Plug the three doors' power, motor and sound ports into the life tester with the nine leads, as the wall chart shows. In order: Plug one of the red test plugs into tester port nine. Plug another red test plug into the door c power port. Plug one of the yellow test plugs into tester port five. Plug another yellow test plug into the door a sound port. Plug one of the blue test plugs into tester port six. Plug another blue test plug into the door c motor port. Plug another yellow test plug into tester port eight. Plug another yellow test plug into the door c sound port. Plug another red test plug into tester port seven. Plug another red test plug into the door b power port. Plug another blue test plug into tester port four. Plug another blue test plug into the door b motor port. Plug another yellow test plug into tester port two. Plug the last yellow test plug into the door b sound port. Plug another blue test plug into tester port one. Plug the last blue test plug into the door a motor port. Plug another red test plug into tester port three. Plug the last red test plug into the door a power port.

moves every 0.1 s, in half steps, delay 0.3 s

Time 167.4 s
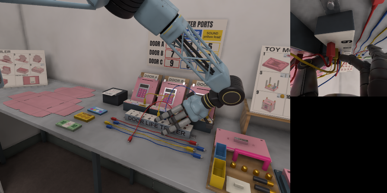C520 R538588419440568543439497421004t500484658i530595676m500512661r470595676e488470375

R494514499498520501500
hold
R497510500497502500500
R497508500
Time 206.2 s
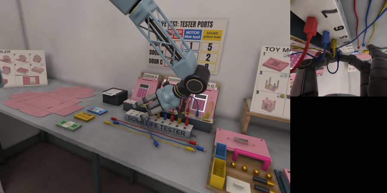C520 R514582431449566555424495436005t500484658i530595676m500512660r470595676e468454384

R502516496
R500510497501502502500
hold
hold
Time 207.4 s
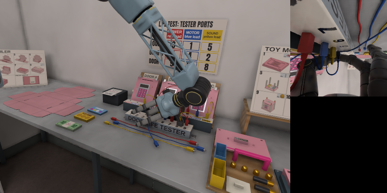C520 R514586430449563559424498435005t500484658i530595676m500512660r470595676e471458383

R501514502498480501500
R501516502498476501500
R501518502500478500500
R499518498500496500500e502522503
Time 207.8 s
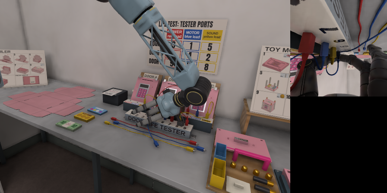C520 R514587430446563556427498432005t500484658i530595676m500512660r470595676e472460383

R496518498498514501500
R494518499498524501500
R494520499498524501500
R496520498498516501500
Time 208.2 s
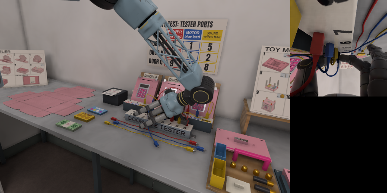C520 R515587430441563551433498426005t500484658i530595676m500512660r470595676e472462383

hold
R497514500
R497510500
hold
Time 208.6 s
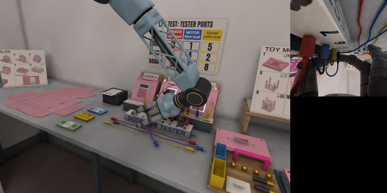C520 R515587430448563558424498435005t500484658i530595676m500512660r470595676e471459383

hold
hold
hold
hold
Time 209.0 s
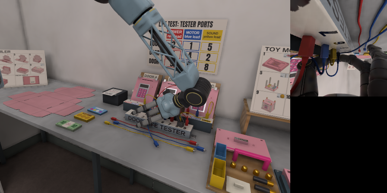C520 R515587430449563558424498435005t500484658i530595676m500512660r470595676e471459383

hold
R497506500
R497502500
R497500500
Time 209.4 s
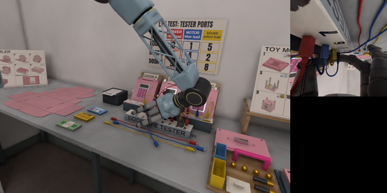C520 R515587430449563558424498435005t500484658i530595676m500512660r470595676e471459383

hold
hold
hold
R499500498
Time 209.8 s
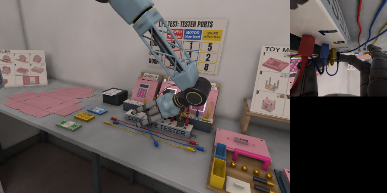C520 R514587430449563558424498435004t500484658i530595676m500512660r470595676e471459383

R499498498t500511493i500508496m500482488r500508496
Rt500501498i500517491m500497496r500517491
Rt500494501i500522487m500508500r500522487
Rt500493501i500519487m500510500r500519487
R500500500499502498500t500493501i500514489r500514489
R497496502491508492500t500494500
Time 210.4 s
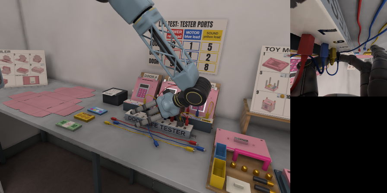C520 R514587430448563558424497435006t500483658i530610668m500512659r470610668e471458383

R494490505481514485500m500501500
R490484507475518481500i500502498
R492486506474518482500t500499500r500501499
R495490504483512488500t500501500
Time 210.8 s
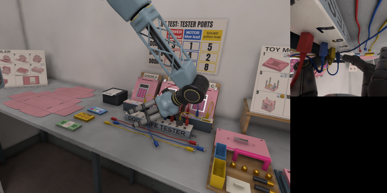C520 R514586431455569556420498440022t500476658i530624658m500521660r470624658e465454385

Rt500502500
hold
Rt500502500
Rm500498500
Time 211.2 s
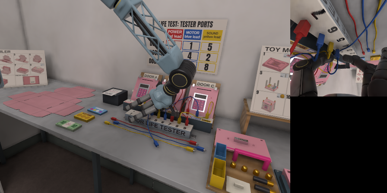C520 R513584431466579551415498447022t500475658i530625657m500521660r470624657e454448388

R500502500t500505500m500495500
hold
Rt500504500m500495500
Rt500504500m500495500
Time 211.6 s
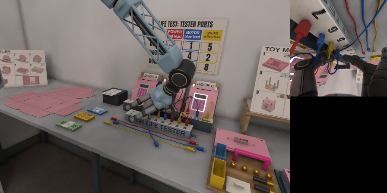C520 R513584432466579551415498447018t500478658i530625657m500519660r470625657e454448388

Rm500495500
Rt500499500m500499500
Rt500505497i500497503m500491495r500497503
Rt500511493i500494505m500482489r500493506
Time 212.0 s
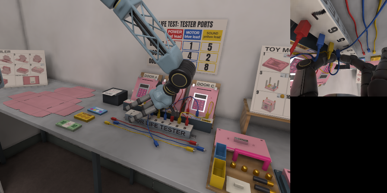C520 R513585432466579551415498447009t500482658i530625657m500514660r470625657e454448388

Rt500516490i500493506m500476484r500493506
Ri500492506r500492506
Ri500492506m500477485r500492506
Rt500514492i500492506m500478486r500492506
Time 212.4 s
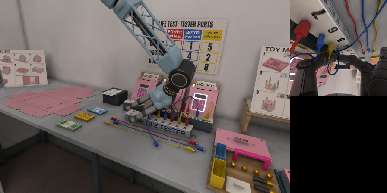C520 R513585432466579551415498447006t500483657i530620661m500512659r470619662e454448388

R500500500500498500500t500511495i500492505m500483491r500492505
R500508500500486500500t500507497i500492505m500488494r500492505
R500514500500474500500i500492505r500492505e516534505
R502516499498468501500t500509496i500492505m500486493r500492505e521540504
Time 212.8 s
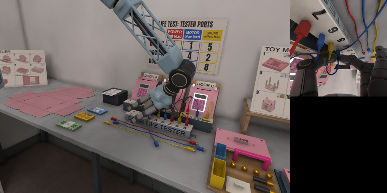C520 R513585432466579551416498446005t500483657i530610668m500512659r470610669e454449388

R500516500498472501500t500510495i500492504m500483491r500493503e515536504
R497516500500494500500t500512494i500494503m500481489r500497502e508516501
R494516499500518500500t500513494i500496502m500479488r500498501e494498502
R494512499501530502500t500515492i500496502m500477486r500497501
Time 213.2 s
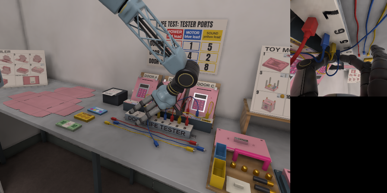C520 R513586431457579543428498431006t500483657i530600674m500512659r470600674e457454388

R494510499500530500500i500497501m500476485r500499500
R494510499498520501500r500499500
Rr500498501
R497506500
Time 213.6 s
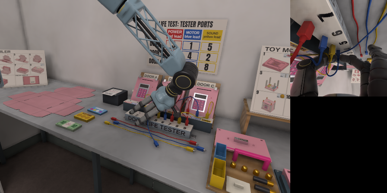C520 R513586432464579550417498444005t500483657i530595676m500512659r470597676e455451388

R497502500
hold
R497502500
hold
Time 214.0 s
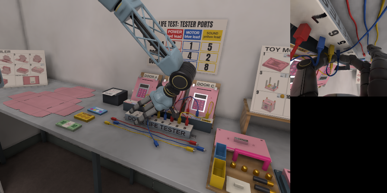C520 R513586432466579550416498447005t500483657i530594676m500512659r470595676e454450388

hold
R497500500
R500496500
hold
Rt500514492m500478486r500499500
Rt500511494i500498501m500482490r500497501
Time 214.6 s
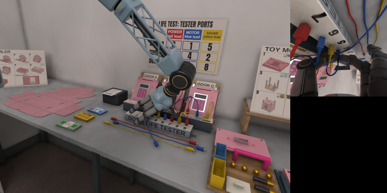C520 R513586432466579550416497447005t500483657i530594676m500512659r470595677e454450388

Rt500508497i500496502m500488494r500497501
Rt500507497i500498501r500499500
Ri500501500r500501500
Rt500506496i500505498m500489494r500504498
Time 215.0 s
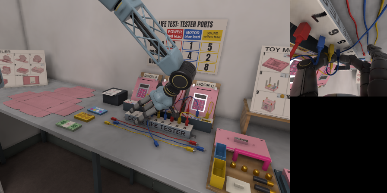C520 R513586432466579550416497447005t500484657i530593677m500512660r470593677e454450388

Rt500502498i500516492m500497497r500516492
R500502500t500496500i500517491m500505499r500524486
Rt500494500i500524484m500508500r500522486
Rt500494500i500519486m500508500r500516489
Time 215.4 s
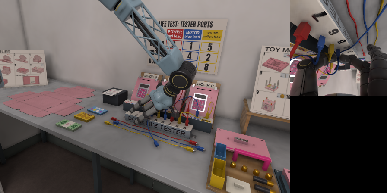C520 R513586432466579550415497447006t500483658i530598675m500512660r470598675e454450388

Rr500510492
Rt500499500i500506495m500502500r500506495
hold
hold
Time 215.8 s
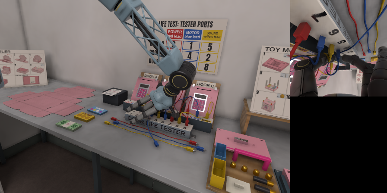C520 R513586432466579550415497447020t500477658i530623659m500521660r470622659e454450388

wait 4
R500498497
R504488495
R508474491
R513454490
R518436491
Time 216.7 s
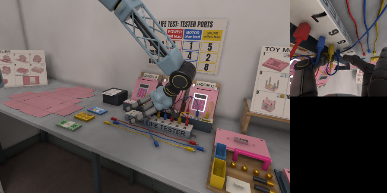C520 R513586431466579550415497447021t500477658i530625657m500521660r470624657e454449388

R523426497e493458488
R524426502e492462489
R519438505
R515456504
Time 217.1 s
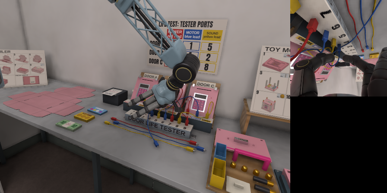C520 R517575430466579551415498447021t500477658i530625657m500521660r470624657e454441386

R508476501
R501490502
hold
hold
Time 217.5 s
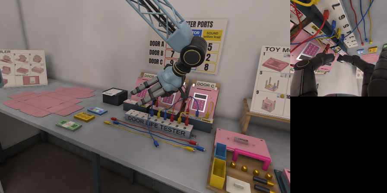C520 R521563431466579550415497447021t500477658i530625657m500521660r470624657e453436384

hold
R501500494496500498500
R499502488491502494500
R497506482483502490500
R495510476475502487500
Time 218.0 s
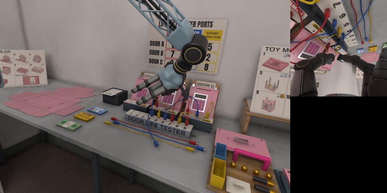C520 R521563431466580550415497447021t500477658i530625657m500521660r470624657e453436384

R493512470468502484500
R491512469467502483500
R493512468467502483500e428524524
R494514469464502482500
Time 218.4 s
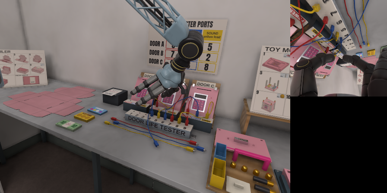C520 R520564426473588539414496448021t500477658i530625657m500521660r470624657e444436387

R494518469464502482500
R494520469465502484500
R495524466465502484500
R493526468464502485500
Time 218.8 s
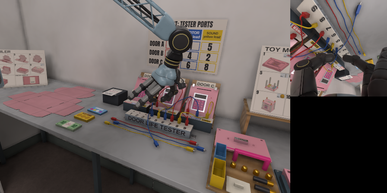C520 R519567419485598516413494451021t500477658i530625657m500521660r470624657e430442392

R494528469462502483500
R494528469462500483500
R493528468464500485500
R494528469465500484500
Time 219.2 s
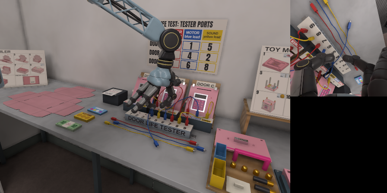C520 R518572411496600491412492454021t500477658i530625657m500521660r470624657e418453396

R496528468464500485500
R493528468465500487500
R495530466465500487500
R496534468465500487500
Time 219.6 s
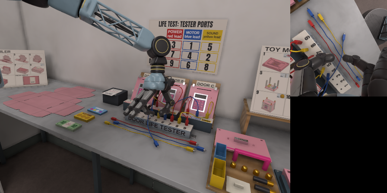C520 R517578404507594466411491456021t500477658i530625657m500521660r470624657e409470399

R497540470465500487500
R495544471469500489500
R496536478478500491500
R499526486485500494500
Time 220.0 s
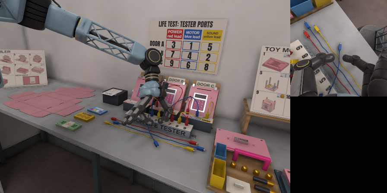C520 R516584397515581443409488459021t500477658i530625657m500521660r470624657e405488399

R500514493
R500506497497500500500
hold
hold
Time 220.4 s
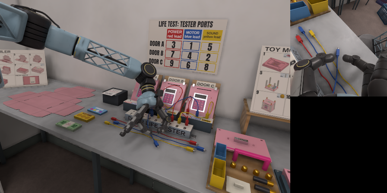C520 R516591393519570432409487461021t500477658i530625657m500521660r470624657e404499398

hold
R501510492500502500500
R505520484501504502500
R507528480
R507530482501502502500
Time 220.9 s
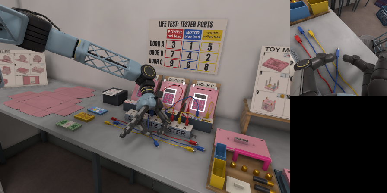C520 R516591393519570431409487461021t500477658i530625657m500521660r470624657e404499398

R500524490
R499514496
R499506498
hold
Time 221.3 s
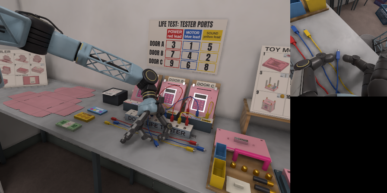C520 R517597389517570431408486463021t500477658i530625657m500521660r470624657e406502398

hold
R497504500498500501500t500504500m500497500
R499504498497500500500t500505500m500495500
Rt500505500
Rt500504500m500495500
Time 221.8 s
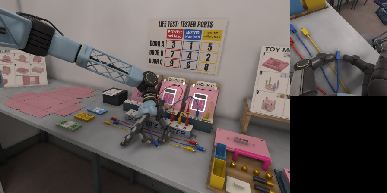C520 R517598389517571431408487463020t500477658i530625657m500521660r470624657e406503398

Rt500503500m500495500
Rt500503500m500495500
Rt500501499m500496498
R499500498t500508496i500496503m500487493r500496504
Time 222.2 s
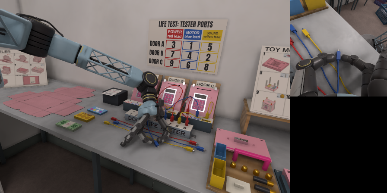C520 R517598388518570431408487463010t500482658i530625657m500515660r470624657e406503398

R500488500t500514492i500493506m500478486r500493506e497502500
R501474502t500515491i500493506m500477485r500493506e498494501
R504466502t500514492i500492506m500479487r500492506
R506466501t500511495i500492506m500484491r500492506
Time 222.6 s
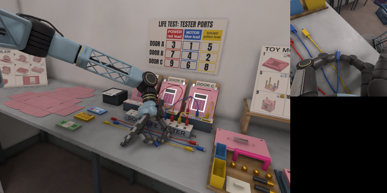C520 R517598388518570431408487463006t500483657i530622659m500512659r470623659e406503398

R503480500t500507497i500492506m500489495r500492506
R500492500i500492505r500492505
Ri500492505m500489494r500492505
Ri500494504
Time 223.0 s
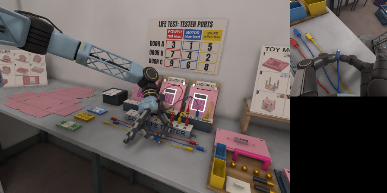C520 R518592389518570431408487463005t500484657i530614666m500512659r470614666e405501398

R502498499i500493504r500494503
R504486495504502502500i500496502
R509470488510506503500
R515444484519510505500i500498500r500496502
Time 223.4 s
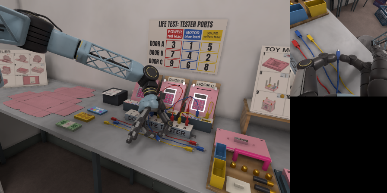C520 R518591389518570431408487463006t500483658i530605672m500512660r470604672e405500398

R521420481526512508500
R525404486532514509500t500508496i500496502m500487493r500496502
R525400493534514509500i500496502
R525398506534514509500t500509495m500485491
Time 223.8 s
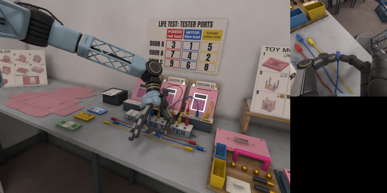C520 R520583387512577437407487467006t500483658i530599674m500512660r470599675e408486399

R522398516534516509500t500508496i500497501m500488493r500498501
R519402525535516506500t500507496
R518406534535514506500
R515410546535514506500r500499500e529412473
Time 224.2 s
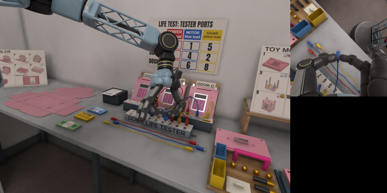C520 R525562387501591458404489474006t500483658i530595676m500512660r470596676e417459397

R513414553535514506500t500508496e525420471
R510422563536514505500t500509495i500501500m500485491e523426470
R508426570536514505500t500511494m500483490
R505436576537514502500t500512493m500481488
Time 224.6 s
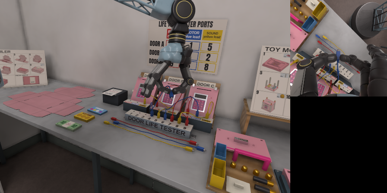C520 R528542396494598483402491482006t500483658i530594677m500512660r470594677e423440392

R502446582537514502500t500514492m500479486
R496460588538512501500t500515491m500476484
R497474592538512501500
R499494594537512499500e500488493
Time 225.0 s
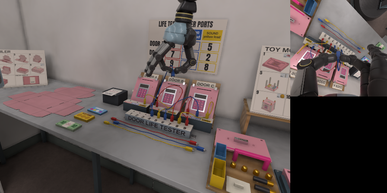C520 R530528412492599510401493490005t500484658i530595676m500512660r470594677e426427386

R498514590537514499500
R500544576539514498500
R504570558539512495500
R505592536539512495500e519532515
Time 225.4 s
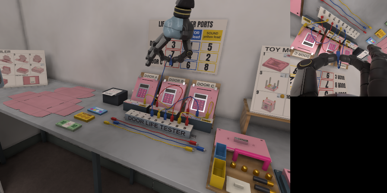C520 R529523432493593536400494497005t500484658i530595676m500512660r470594676e426423384

R501604522536512495500e523546520
R502612509531512494500e525556523
R501612502525510496500e527566525
R500610497516506498500e527574525
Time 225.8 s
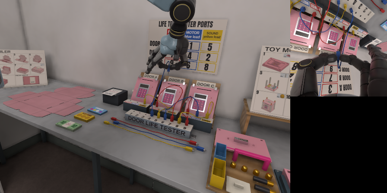C520 R530538444499580560400496505005t500484658i530595677m500512660r470594676e431429386

R500606497508502497500e523576523
R499598498e517568520
R499586498e515562516
R498562497
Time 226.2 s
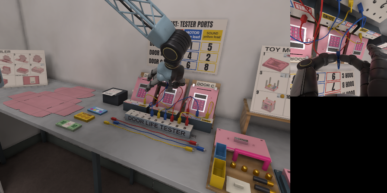C520 R531561445505570571401496510005t500484658i530595677m500512660r470594676e436443391

R499540498i500499500m500478486
R499518498m500477485
R499508498t500512493i500498500m500481489r500498501
Rt500509496i500497501m500486493r500496501
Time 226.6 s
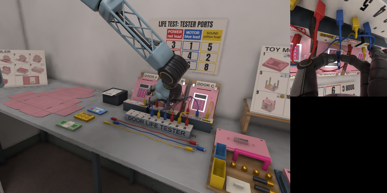C520 R531576445505570572400497510005t500484658i530595677m500512660r470594676e439453394

Rt500508496i500499501m500488494r500498501
R502500499i500501500
Rr500502499
R500500500
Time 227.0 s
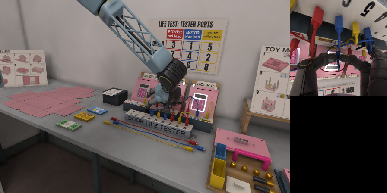C520 R530578445505570572401497510005t500484658i530592677m500512660r470591677e439454394

R501504504501500502500
R500512507
R502516506501502502500
R500516503
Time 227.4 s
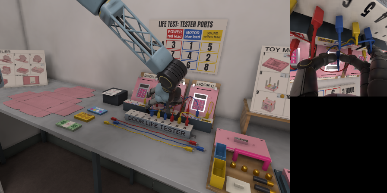C520 R530578446505569572401497510005t500484658i530593677m500512660r470593677e439454394

R500514500501500502500
R500512500
Rt500509495i500501499m500486492r500501500
Rt500511494m500483490
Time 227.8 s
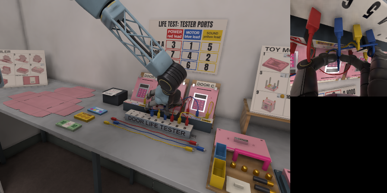C520 R531582447504569572401496510005t500484658i530594677m500512660r470593677e441457394

Rt500512493m500481488
Rt500514492m500479487
R500506500t500516490m500475484
R500510500
